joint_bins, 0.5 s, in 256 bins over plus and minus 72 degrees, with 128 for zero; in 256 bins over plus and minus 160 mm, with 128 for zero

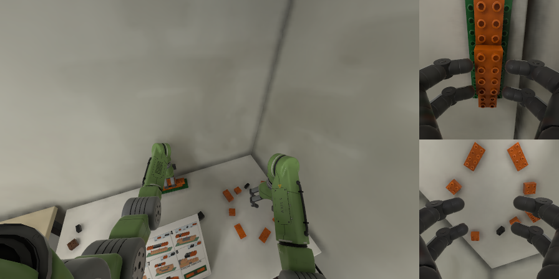R joints -3 -26 77 60 124 143 37, 461 -178 940, 0 0 -100, 0 100 0, 55, tips 18 -35 135, 18 35 135, -18 35 135, -18 -35 135. L joints 11 26 20 41 147 104 -21, 597 299 801, 1 0 -100, 92 39 1, 34, tips 19 24 129, 18 -25 130, -18 -25 129, -18 24 129. Torso joints 763. Base. Camera 116 11 1614, 72 9 -69, 13 -99 0

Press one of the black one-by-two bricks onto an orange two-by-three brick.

128 128 128 128 128 128 128 111 128 128 128 128 128 128 128 128 128 128 128 128 150 105 147 145 119 146 105 76 128 129 129 128 127 129 128 127 129 128 129 129 128 128 128 128
